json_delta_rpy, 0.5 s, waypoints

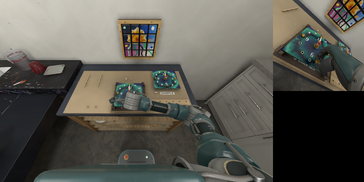R 441 33 890, 0 0 -100, 100 0 0, 10, tips 15 34 124, 23 60 125, 6 59 125, -10 42 56, -22 41 51. Base. Head 0 54. Camera 127 -2 1454, 59 0 -81, 0 -100 0

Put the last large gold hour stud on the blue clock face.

{"arm": {"position": {"x": 2.9, "y": 22.9, "z": -4.7}, "rotation": {"roll": 0.4, "pitch": 0.1, "yaw": 0.3}, "grip": 0.00, "thumb": {"thumb_x": -1.0, "thumb_y": 10.0, "thumb_z": -3.0}, "index": {"index_x": -0.4, "index_y": -4.3, "index_z": -1.4}, "middle": {"middle_x": -0.1, "middle_y": -6.0, "middle_z": -2.6}, "ring": {"ring_x": -0.1, "ring_y": 0.2, "ring_z": -0.1}, "little": {"little_x": 0.0, "little_y": 1.0, "little_z": 0.0}}, "base": {"forward": 0.1, "left": 0.1, "turn_left": 0.0}}
